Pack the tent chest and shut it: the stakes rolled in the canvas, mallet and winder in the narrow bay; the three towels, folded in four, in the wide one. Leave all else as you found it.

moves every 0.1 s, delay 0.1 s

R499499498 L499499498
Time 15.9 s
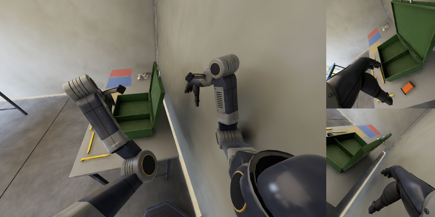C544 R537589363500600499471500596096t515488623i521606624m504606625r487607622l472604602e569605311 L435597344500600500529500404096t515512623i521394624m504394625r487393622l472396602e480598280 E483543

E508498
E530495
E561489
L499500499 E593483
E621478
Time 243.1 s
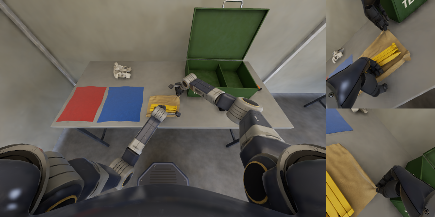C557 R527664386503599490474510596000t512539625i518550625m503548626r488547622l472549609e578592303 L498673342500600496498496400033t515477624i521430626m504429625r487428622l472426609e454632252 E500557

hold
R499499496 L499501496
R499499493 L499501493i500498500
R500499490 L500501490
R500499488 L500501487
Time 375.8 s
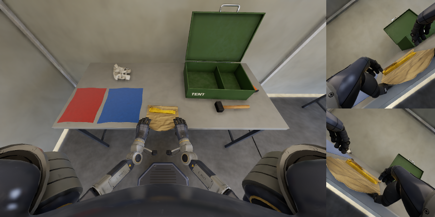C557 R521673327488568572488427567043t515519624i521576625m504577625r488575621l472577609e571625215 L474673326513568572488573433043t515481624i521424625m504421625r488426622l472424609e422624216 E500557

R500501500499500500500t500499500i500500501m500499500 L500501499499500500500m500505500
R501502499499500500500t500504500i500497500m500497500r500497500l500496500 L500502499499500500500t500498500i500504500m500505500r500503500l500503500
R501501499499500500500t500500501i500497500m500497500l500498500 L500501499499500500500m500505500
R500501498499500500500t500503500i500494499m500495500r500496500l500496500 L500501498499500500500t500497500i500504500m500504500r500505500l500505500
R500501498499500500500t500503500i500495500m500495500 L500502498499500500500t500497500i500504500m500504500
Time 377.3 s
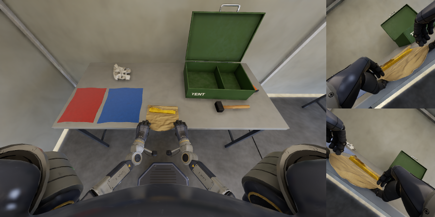C557 R521676325488573567487432572009t515534624i521558625m504559625r488559621l472561609e570624213 L474676324512573567487568428012t516468624i521442625m504440625r488441622l472440609e422623214 E500557

R501501498499500500500t500505498i500497499m500499499r500494500l500494500 L500501498499500501500t500496500i500505500m500505500r500506500l500505500
R501501498t500503500i500497500m500497500r500497500l500497500 Lt500496500i500505500m500505500r500506500l500505500
Rt500504500i500495500m500495500r500495500l501494500 L500500499t500496500i500505500m500505500r500506500l500506500
Rt500502501i500496500m500496500r500495500l501494500 Lt500496500i500506499m500505500r500506499l500506500
Rt500504500i500495499m500495500r500495500 Lt500496500i500506499m500505500l500505500
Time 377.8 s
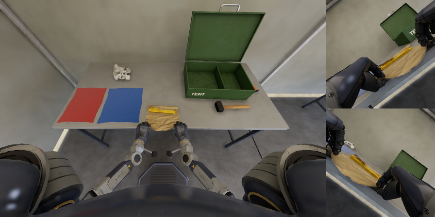C557 R521677324488574566487433573000t515539624i521553626m504553625r488552622l472554609e570624213 L474677323512574566487567427000t515462624i521448626m504448625r487450622l472447610e423623214 E500557

Rt500505500i500494499m500495500r500496500l500496500 Lt500495500m500505500
Rt500506500 Lt500494500r500501500
Rt500507499m500496499 Lt500494498m500501499
Rt501511496i499494498 Lt501485495i499508497m500504498
Rt502518493i499490496m500494497 L500499500t502478491i498512495m500506497
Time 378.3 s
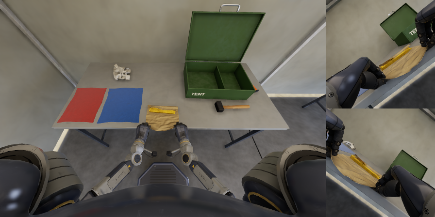C557 R521677324488574566487433573000t514540626i522551626m504550626r488547622l472549609e570624213 L474677323512574566487567427000t514463625i521451625m504452625r487453621l472451609e423623214 E500557

Rt503525490i498487495m501492496 Lt503475490i498513494m500507497
hold
Rt503524490
Ri499487495 Lm502505497
hold
hold
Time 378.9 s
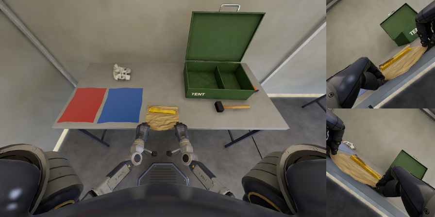C557 R521677324488574566487433573000t514541625i521551626m505550626r488547622l472549609e570624213 L474676324512574566487567427000t513462625i518451625m504453625r487453621l472451609e423623214 E500557

hold
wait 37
Rt503526489i499486494 Lt505473489i502514494m500507496
hold
Lt505472489e493499506
Rt502526489m500491495
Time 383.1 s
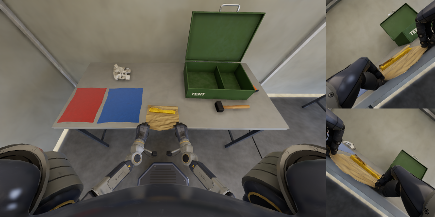C557 R521677324488574566487433573000t515541625i525550626m505550626r488547622l472549609e570624213 L474676324512574566487567427000t512462625i517451625m503453625r487453621l472451609e421623215 E500557

Re503500502 Lm502506497e493500505
Re508501505
Re512500508
R500500499e513499509
Re512499510
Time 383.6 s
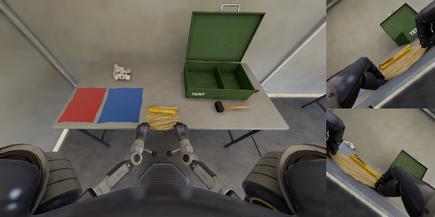C557 R521677324488574566487433573000t515542625i525550626m504549626r488547622l472549609e574624216 L474677324512574566487567427000t512462625i517451625m504452625r487453621l472451609e420623216 E500557

Re513500511
Re512500511
R500497500 L500497500
R500494500 L500493501e497499500
R501492501499500500500 L499490502499500500500e498499499
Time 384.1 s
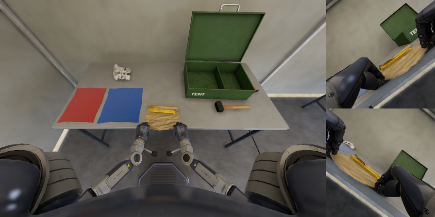C557 R521676324488574566487433573000t515542625i525550626m504549626r488547622l472549609e579624219 L474676324512574566487567427000t512462625i517451625m504452626r487453621l472451609e420623216 E500557

R501489502498500499500 L499488503
R502488503498500499500 L499486505498500500500
R501488504498500500500 L499485506497500500500
R502486506496500500500 L499484508496500501500
R501484508495499499500 L499483510495501501500
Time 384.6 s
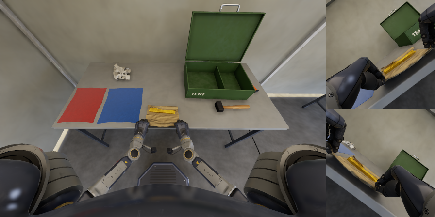C557 R522671326489577563487436576000t515542625i525550626m504549626r488547622l472549609e578623217 L473669327512577563487564424000t512462625i517451625m504452626r487453621l472451609e421622214 E500557

R501485508495499499500e489502495 L498484511495501501500e523504494
R501487508496499499500e491502499 L499485510497501501500e511503502
R501489508497499499500e493502501 L499487509497501501500e494503510
R501487510496499499500e500503508 L499487511495501501500e482503520
R501485513494499498500 L499485515494502502500
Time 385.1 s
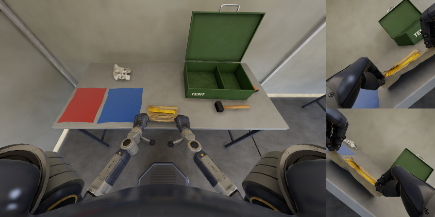C557 R522664331489582556485443581000t515542625i525550626m504549626r488547622l472549609e572624215 L473661332511582556484557420000t512462625i517451625m504452626r487453621l472451609e428624213 E500557

R501485515493498498500 L499483518493502502500
R501486517493498498500 L500484520492501502500
R501488518492498498500 L500486521492501502500
R501490519492498498500 L500488521492502502500
R501491519492498498500 L499490522493502502500
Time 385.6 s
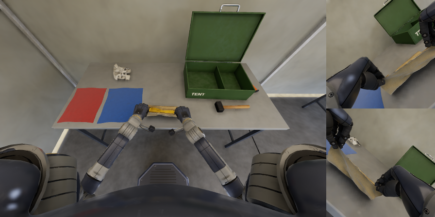C557 R522656341490590543480456588000t515543625i525551626m504549626r488547622l472549609e572628228 L473653344510590542479543412000t512462625i517451625m504452626r487453621l472451609e424629231 E500557

R501493519492499498500 L499492522493501503500i502514494
R500495518493499498500 L499494520493501503500
R501496515494499498500 L499497516494502502500
R501496511496498498500 L499497512496502501500
R501498505498499499500 L499497507498501501500e537495511
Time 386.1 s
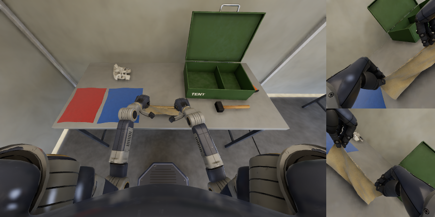C557 R522654349492595531476468592000t515543625i525551626m504549626r488547622l472549609e554633237 L473651353509595530475532408000t514462625i520452625m504452626r487453621l472451609e458632240 E500557

hold
hold
hold
hold
hold
hold
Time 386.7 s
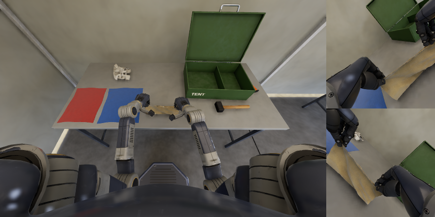C557 R522654349492595530476469592000t515543625i525551626m504549626r488547622l472549609e553633237 L473650354509595530475531408000t514462625i520452625m504452626r487453621l472451609e461631241 E500557

hold
hold
hold
hold
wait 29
R500500505498500499500 L499500505498500501500
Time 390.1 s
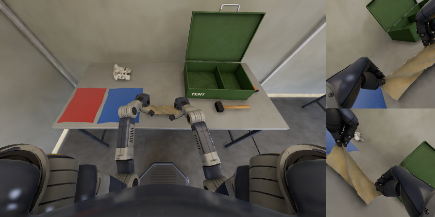C557 R522654349492595530476469592000t516544625i525551626m504549626r488547622l472549609e553633237 L473650354509595530475531408000t513462625i520452625m504452626r487453621l472451609e461631241 E500557

R500500512496500499500 L500500512496500501500
R500500517495499499500e455497521 L500501519495500501500
R501501520495499498500e454493526 L500501522495501502500
R500501520495499498500 L499501522495501502500
R501501518495499498500 L500502520495502502500
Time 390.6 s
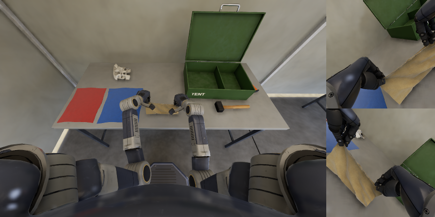C557 R522655357494597522474477594000t516544625i525551626m504549626r488547622l472549609e532630249 L473651362507597522473523406000t513461625i520452625m504452626r487453621l472451609e477625256 E500557

R501504517495498498500 L500506519496502502500
R501508517496498498500 L500509518496502502500
R501510516496498498500 L500512517496502502500
R500511514496498498500i494485494 L499513515496502502500
R501511511497499499500 L499513512497501501500
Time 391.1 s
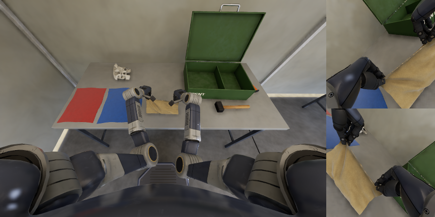C557 R522659367496599513470486594000t516544625i525551626m504549626r488547622l472549609e524625262 L473656372504599513469513406000t513461625i520452625m504452626r487453621l472451609e480619270 E500557

R501511509497499499500 L500512509497501501500
R501511507497499498500i499483493 L499512508497501502500
R502511507497499498500t504523490 L499512508497501502500
R502511506497499498500 L499512506497501501500
R502510505498499498500 L499511505498501501500
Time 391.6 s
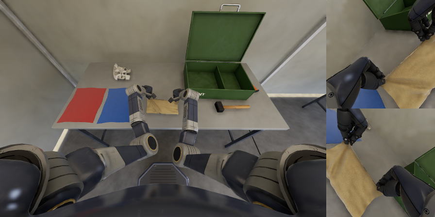C557 R522665372497600506467493594000t514545624i519553626m503550626r488547622l472549609e523621269 L473663378503600506467506406000t513461625i520452625m504452626r487453621l472451609e479616277 E500557

R501508503498499499500 L499509503499501501500
R502506501 L499507501499501501500e500495507
R502503499 L498504500
hold
hold
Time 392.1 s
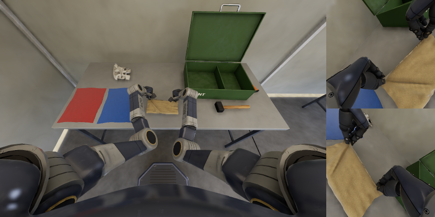C557 R522668373498600504466496594000t514545624i519553626m503550626r488547622l472549609e523621271 L473667380502600503465504406000t514461625i520451625m504452626r487453621l472451609e479614279 E500557

hold
hold
hold
hold
hold
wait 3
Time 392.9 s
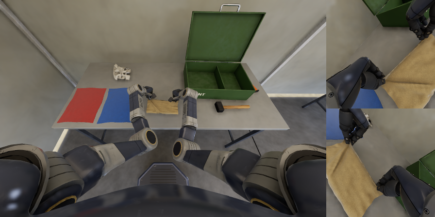C557 R522668373498600504466496594000t514545624i519553626m503550626r488547622l472549609e523621271 L473667380502600503465504406000t514461625i520451625m504452626r487453621l472451609e479614279 E500557

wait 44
R502503500 L499503500
R502505501499500499500 L499505503499499501500
R502507501 L499507504
R502508502499501499500 L499508505
R502508501 L499508505500500500500
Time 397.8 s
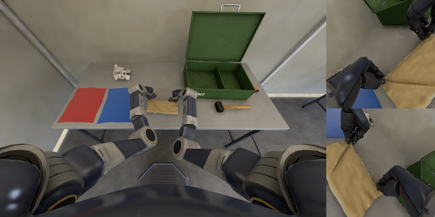C557 R522671374499600502466497594000t514545624i519553626m503550626r488547622l472549609e523620273 L473670382501600502465502406000t514461625i520451625m504452626r487453621l472451609e478613282 E500557

R502507501 L498508504
R502507501 L498508503
R502507501 L498508502
R502507500501500499500 L498508502
R503507500 L499507502501500500500
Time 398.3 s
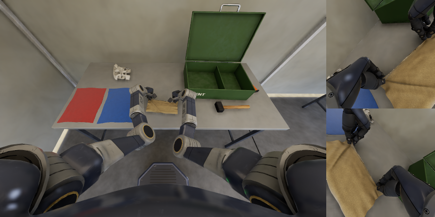C557 R522675376499600502466497594000t514545624i519553626m503550626r488547622l472549609e524619274 L473675384501600502465502406000t514461625i520451625m504452626r487453621l472451609e476612285 E500557

R503506499501500500500 L499506501
R502504499 L498505501502499500500
hold
R503501498
hold
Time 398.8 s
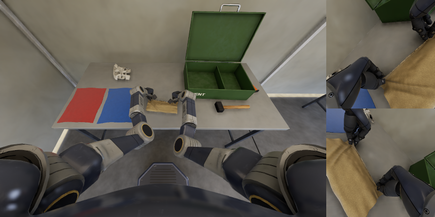C557 R522677376498600503466497594000t514545624i519553626m503550626r488547622l472549609e524620274 L473677385502600503465504406000t514461625i520451625m504452626r487453621l472451609e475612285 E500557

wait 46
R502502498503501500500 L498502498503500499500
R503503497506501501500e500505492 L498503497505500498500
R503503497505500501500 L498502497505500499500
R502501498504500501500t504522490 L498500498504500499500t504474489
Rt503515494i501487495m501495497r500502500l500502500 Lt503480492i500509496m500503497r500498500l500498500
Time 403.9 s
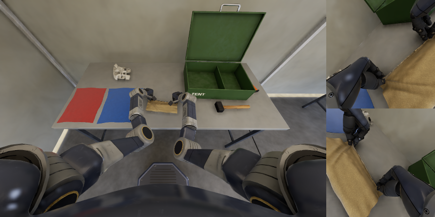C557 R522677376497600509466490593000t513545624i519553626m503550626r488547622l472549609e524621271 L474677385504600509465510407000t514461625i520451625m504452626r487453621l472451609e475614282 E500557

R502501499502501500500t502504498i501494498m501499498r500504500l499505500 L499501499502499500500t502490497i501500500m500499499r500495500l500495500
Rt501491500i501507500m501509499r500510500l500509500 L499501500t501503499i500492500m500490500r500490500l500489500
R501500500501500500500t501495500i499499499m500503499r500505500l500505500 L500500500501500500500t501501500i499496500m500495500r500494500l500495500
R500499501t500486500i500510499m500511499r500508499l501509500 L501499501t500510499i499488499m500488499r500489500l500491500
R498499501t500495500i500502499m500503500r500504500l500504500 L503499501501500499500t500504500i500495500m500496500r500496500l500497500
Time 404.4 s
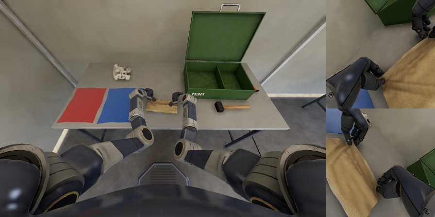C557 R522678377496599512466487593001t515539624i521556626m504556625r488555622l472556609e525621271 L473677386504599512466512407002t515462625i521445626m504445625r487445621l472443609e474614282 E500557

R498499501501500500500t500491500i500509499m500509500r500509500l499510500 L502499501t500509500i500491500m500491500r500491500l500493500
R499499502t500497500i500502499m500503500r500506501l500505500 L502500501t500504500i500497500m500497500r500496500l500495500
R499499502501500501500t500494500i500506500m500506500r500508500l500508500 L501499502t500506500i500495500m500494500r500493500l500492500
R500499503m500503500r500504500l501504500 L501499503501500500500t500503500i500498500m500498500r500497500l500495500
R500499503501500500500t500496500i500504500m500504500r500504500l500504500 L501499503t500504500i500497500m500497500r500497500l500496500
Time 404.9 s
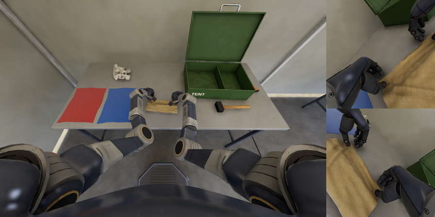C557 R522678378495599513466486593020t515529624i521564625m504565625r488565622l472567609e525621272 L474677387505599513466513407021t515471624i521435625m504435625r487435621l472433610e474614284 E500557

R499499504t500497500i500503500r500503500l500503500 L501499504501500499500i500497500m500498500r500498500l500497500
R499499505501500500500m500502500r500502500l500502500 L500499505m500498500
R500498506501500501500t500498500i500502500m500502500r500502500l500502500 L500499506501500500500t500502500i500498500m500498500r500498500l500498500
R500498506 L500498506501500500500
R500498506501500500500t500498500i500502500m500502500r500502500l500502500 L501498505t500502500i500498500m500498500r500498500l500498500
